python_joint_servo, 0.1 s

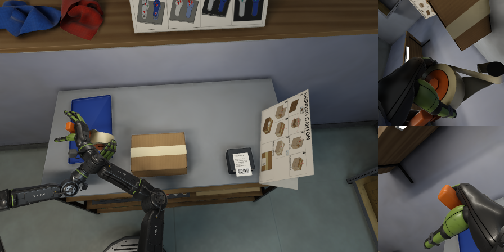R joints 71 7 -49 85 16 -44 109, 644 116 324, 38 90 -19, 91 -33 27, 96, tips 15 -15 122, 21 105 124, 4 103 126, -13 103 122, -27 101 104. L joints 109 27 -123 107 -25 -45 46, 609 -4 192, 100 -2 -1, 1 100 -5, 96, tips 16 8 124, 21 -109 120, 4 -110 124, -13 -107 121, -28 -103 103. Torso joints 348. Base. Camera 168 -369 1237, 44 -3 -90, -6 -100 1
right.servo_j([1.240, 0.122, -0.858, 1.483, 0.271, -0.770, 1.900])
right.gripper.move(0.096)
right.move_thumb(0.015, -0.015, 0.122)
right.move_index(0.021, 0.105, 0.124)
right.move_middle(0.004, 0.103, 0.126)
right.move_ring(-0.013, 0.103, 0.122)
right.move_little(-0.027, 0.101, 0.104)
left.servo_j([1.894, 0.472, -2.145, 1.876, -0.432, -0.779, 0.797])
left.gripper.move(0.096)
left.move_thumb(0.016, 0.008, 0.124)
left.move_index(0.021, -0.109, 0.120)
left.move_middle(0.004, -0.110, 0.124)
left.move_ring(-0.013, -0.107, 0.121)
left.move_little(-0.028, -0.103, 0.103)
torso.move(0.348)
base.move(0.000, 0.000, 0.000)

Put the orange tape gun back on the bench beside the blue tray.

right.servo_j([1.240, 0.122, -0.858, 1.484, 0.269, -0.772, 1.901])
right.move_thumb(0.015, -0.013, 0.123)
right.move_middle(0.004, 0.106, 0.126)
right.move_ring(-0.012, 0.106, 0.122)
right.move_little(-0.028, 0.104, 0.102)
left.servo_j([1.898, 0.472, -2.147, 1.876, -0.428, -0.775, 0.795])
left.gripper.move(0.088)
left.move_thumb(0.011, -0.024, 0.126)
left.move_index(0.021, -0.096, 0.124)
left.move_middle(0.005, -0.094, 0.125)
left.move_ring(-0.012, -0.096, 0.124)
left.move_little(-0.029, -0.105, 0.102)
